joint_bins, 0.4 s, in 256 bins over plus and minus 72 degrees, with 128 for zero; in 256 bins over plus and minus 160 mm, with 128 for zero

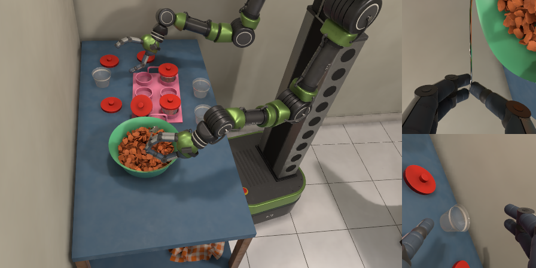R joints 15 4 102 28 -81 -8, 659 -261 919, 94 16 -31, 35 -36 86, 100, tips 0 -59 146, 12 57 147, -12 58 147. L joints 11 7 102 5 -65 -41, 698 263 958, 94 -29 -19, -5 43 -90, 0, tips 0 9 144, 12 -5 146, -12 -5 146. Torso joints 618. Base. Camera 886 944 1839, -31 -59 -75, -93 35 11

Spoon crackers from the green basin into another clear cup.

128 136 115 147 134 167 202 128 128 128 128 128 128 128 128 128 128 128 128 128 128 128 0 128 128 128 128 128 128 128 128 128 128 128 128 128
